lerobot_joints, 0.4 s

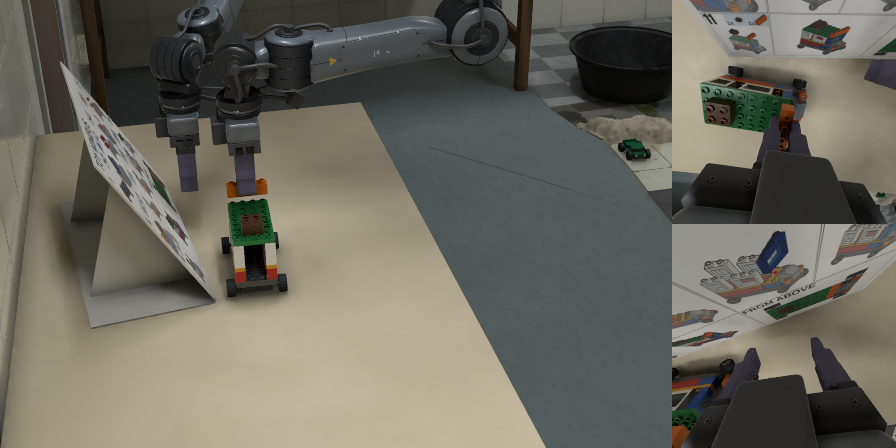R joints -29 7 -15 109 10 -80 55, 242 -189 88, 0 0 -100, -74 -67 0, 70. L joints -3 2 -43 97 -12 -93 7, 296 -20 138, 0 0 -100, -74 -67 0, 14. Torso joints 698. Base. Camera 1465 940 925, -72 -49 -50, -55 84 -3
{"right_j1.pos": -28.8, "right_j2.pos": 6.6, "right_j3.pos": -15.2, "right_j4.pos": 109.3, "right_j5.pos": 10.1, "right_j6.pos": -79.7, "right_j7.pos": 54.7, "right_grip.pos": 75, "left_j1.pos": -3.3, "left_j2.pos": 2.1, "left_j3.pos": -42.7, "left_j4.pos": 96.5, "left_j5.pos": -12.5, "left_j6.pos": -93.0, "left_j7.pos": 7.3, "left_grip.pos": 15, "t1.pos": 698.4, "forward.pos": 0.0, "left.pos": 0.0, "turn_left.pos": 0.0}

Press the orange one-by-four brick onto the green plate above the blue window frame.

{"right_j1.pos": -28.8, "right_j2.pos": 6.5, "right_j3.pos": -15.2, "right_j4.pos": 109.3, "right_j5.pos": 10.1, "right_j6.pos": -79.7, "right_j7.pos": 54.6, "right_grip.pos": 75, "left_j1.pos": -3.2, "left_j2.pos": 2.1, "left_j3.pos": -42.6, "left_j4.pos": 95.5, "left_j5.pos": -12.5, "left_j6.pos": -91.9, "left_j7.pos": 7.1, "left_grip.pos": 0, "t1.pos": 698.4, "forward.pos": 0.0, "left.pos": 0.0, "turn_left.pos": 0.0}
